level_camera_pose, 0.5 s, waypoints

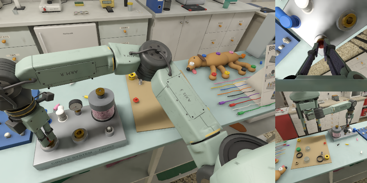R -278 464 250, 0 100 0, 92 0 -39, 15. Base. Camera 558, 4 69 72, 100 -5 0
R430616313500600500592500461015 B500500500

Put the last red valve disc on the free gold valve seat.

R431613312500600500592500461021
